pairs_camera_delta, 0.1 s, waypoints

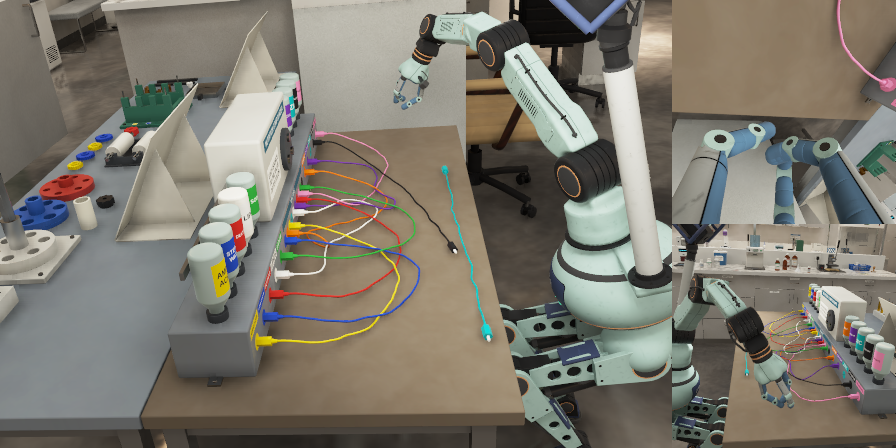R 196 -379 2094, -38 75 55, -89 -46 2, 17, tips 0 -19 147, -10 -6 127, -16 10 147. Base. Camera 767, -9 -88 -47

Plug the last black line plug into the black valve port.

position x=+0 y=+3 z=-11 rotation rx=-0.5 ry=+0.6 rz=-0.1 grip=-1 thumb thumb_x=+0 thumb_y=+0 thumb_z=+0 index index_x=+0 index_y=+0 index_z=+0 middle middle_x=+1 middle_y=+0 middle_z=+0 | base forward=+0 left=+0 turn_left=+0.0
